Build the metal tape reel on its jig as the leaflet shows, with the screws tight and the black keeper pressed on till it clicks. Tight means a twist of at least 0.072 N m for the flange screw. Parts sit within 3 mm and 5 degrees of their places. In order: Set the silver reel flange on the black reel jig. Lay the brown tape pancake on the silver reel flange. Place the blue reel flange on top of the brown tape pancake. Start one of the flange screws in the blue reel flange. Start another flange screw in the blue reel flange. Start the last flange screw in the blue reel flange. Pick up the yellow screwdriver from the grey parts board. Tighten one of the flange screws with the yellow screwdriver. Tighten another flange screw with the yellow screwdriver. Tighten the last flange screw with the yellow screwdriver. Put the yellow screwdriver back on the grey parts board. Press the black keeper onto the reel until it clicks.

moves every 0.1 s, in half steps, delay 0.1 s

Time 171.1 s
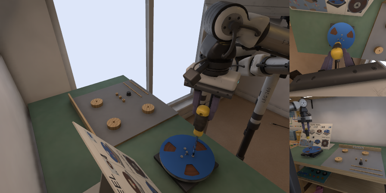C533 R538577338500600500431500572031e623548350

R498508496500616498500e496504498
R496508496500616498500e496506496
R498508498500614500500e500494502
R498508498500616500500e498500500
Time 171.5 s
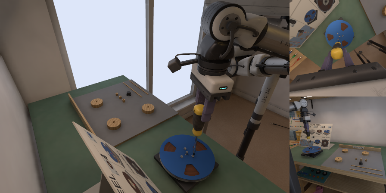C533 R537577338500600501504499600031e622548350

R498508500500616500500e500502500
R496506500500606500500e498500500
R498500498498558500500
R500494498498498500500
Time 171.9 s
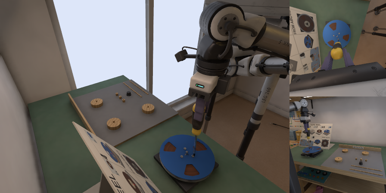C533 R537577338500600501563499577031e621548350

R502492498498440500500
R504494498500402500500e508474512
R504498498500384500500
R504500500500380500500
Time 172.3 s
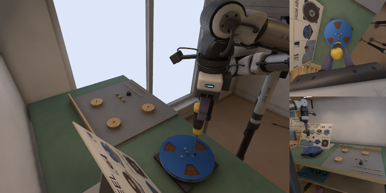C533 R538576337500600500511500599031e623542353

R504500502500380500500e508474516
R504498502500380500500e506490508
R502500502500380500500e500504498
R502500502498378500500e504496502
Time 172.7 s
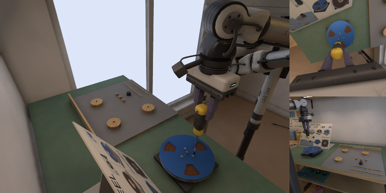C533 R538576337500600501440499580031e624539355

R502500504498378498500e502500500
R502498504500380498500e502498502
R500500504500380500500e502500500
R500500502498380500500e502500500
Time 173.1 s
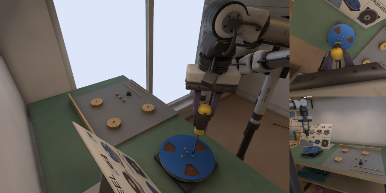C533 R539576338500600500400500507031e625539355

R500500504498380500500e500500500
R500500504500384500500e500494504
R500500502500414500500
R500500502500450500500e498502498
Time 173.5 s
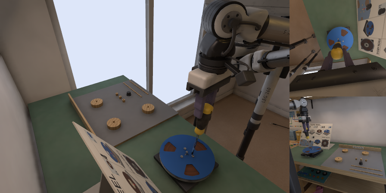C533 R538576339500600500427500432031e625538355

R500506502500478500500e498520488
R498512500
R500510498e498516492
R500508500
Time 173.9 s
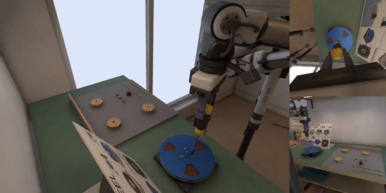C533 R538577339500600500438500422031e625540354

hold
hold
R500508498502550500500
R500508496502600500500
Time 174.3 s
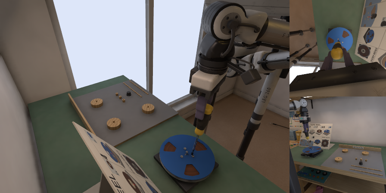C533 R538577339500600500436499423031e625541354

R500508496502624500500
R500508496500626500500e496526488
R500508496502626500500e498520492
R500508494502628500500e500504498
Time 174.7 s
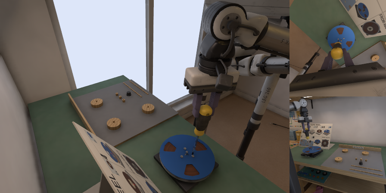C533 R539577338500600500400500497031e623547351

R498508496502628500500e498508496
R498508496500626500500e500500500
R496508496500626500500e496504498
R496508496500626500500e498498500
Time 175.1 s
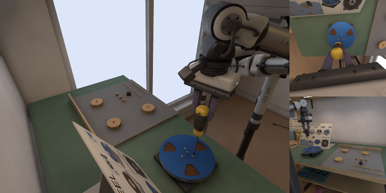C533 R538577338500600500443500582031e623548350

R496508498500618500500e496506496
R496508498500604500500e498502498
R496508498500590500500e500496502
R498508498500576500500
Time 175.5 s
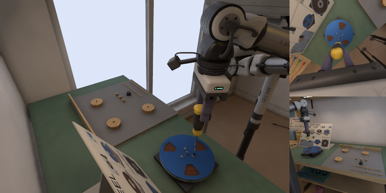C533 R537577338500600500514500599031e622548350

R498508498500560500500
R498508498500546500500
R498508498500526500500
hold
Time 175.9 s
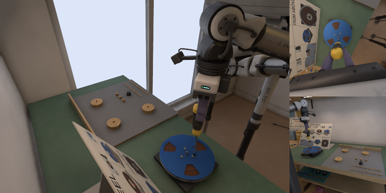C533 R537577338500600501544499590031e621549349

hold
R500508500500538500500e508484508
R498508502500572500500e504492504
R498508502498582500500e500506498
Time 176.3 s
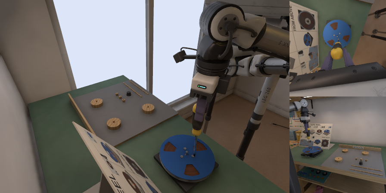C533 R537577338500600500565500576031e621548350

R498508500500574500500e502496502
R500508500500560500500e504496502
R500508500500546500500e504502500
R500506500500528500500
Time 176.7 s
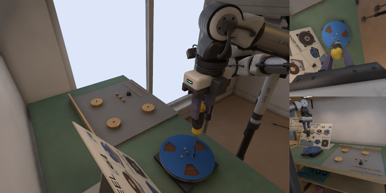C533 R537577338500600500589500545031e621548350

hold
hold
R500506498500506500500
R500506500500518500500
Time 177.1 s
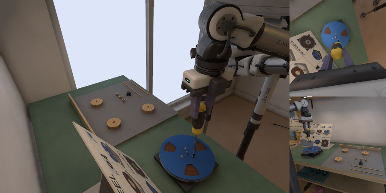C533 R537577338500600500593500537031e621548350

R500506500500548500500e504496502
R500506502500576500500e504496502
R500506502500584500500
R498506502500576502500e502508498
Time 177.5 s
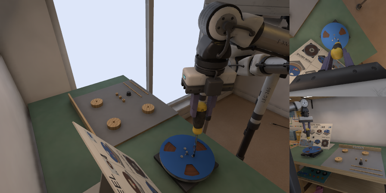C533 R537577339501600500600499501031e622548350

R498506500500560502500e506494504
R498506500500546502500
R498506500500526502500
hold
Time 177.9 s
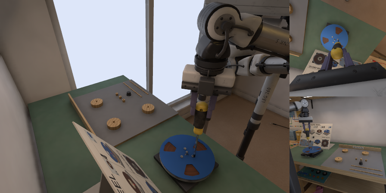C533 R537577339501600499593498463031e621547350

R498502500502502502500
hold
R498500500502500502500
R500498500502488502500
R500496500502474502500
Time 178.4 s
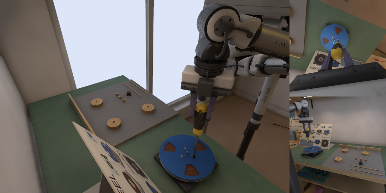C533 R537578339501600499592498462031e621548350

R500488500500466502500
R500480502500458502500e504472512
R500480500500432502500e506462518
R502486498500404500500e508456524
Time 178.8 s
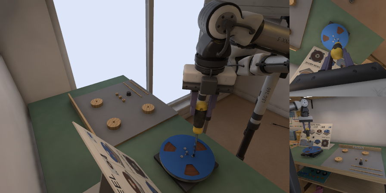C533 R537576339500600500599500483031e622545351

R502490500500388500500e506460522
R502488500500384500500e504478512
R504488500500382500500e500496502
R502490498500384500500e500498502
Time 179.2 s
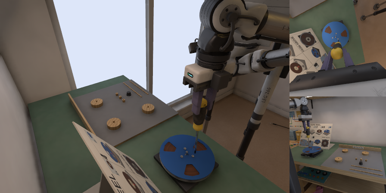C533 R537573339500600500584500554031e623537355

R502490498498384500500e498500500
R502488500498384500500e498496502
R502488500500382500500e498496502
R502488500500382500500e498498500
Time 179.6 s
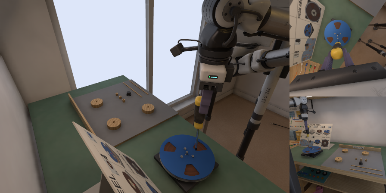C533 R538571339500600500517500599031e623537355

R502490500500384500500e500494502
R502490500500384500500e498498500
R504488498500384498500e498494504
R502488498498386498500e498498502
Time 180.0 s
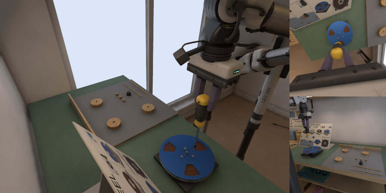C533 R538569339500600500438499579031e623536356

R502490498498394500500e500488508
R500492500500410500500e500500500
R502496500500444500500e498506496
hold
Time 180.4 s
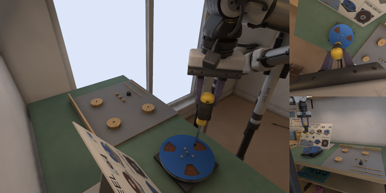C533 R539567338500600500401500516031e623535357

R500500500
R500498500500500500500
hold
hold
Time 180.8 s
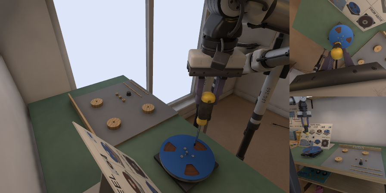C533 R539567338500600500400500507031e623536356

hold
R502514500500466500500
R502530500500432500500e508512494
R502538498500412500500e510514494
R500536498500416500500e508514494
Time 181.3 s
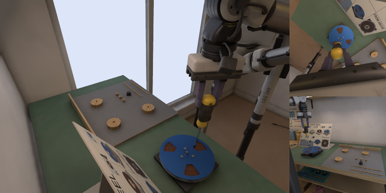C533 R539569338500600500401500484031e624536356

R502528500500442498500e506516494
R502522500500470500500e502522488
R500518500500490500500e502518490
R500516500
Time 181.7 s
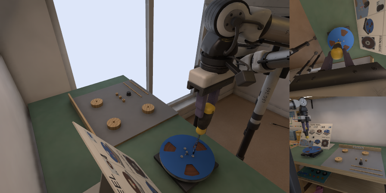C533 R539576338500600500417500444031e625540354

hold
R500504500
hold
hold
R500504498500506500500
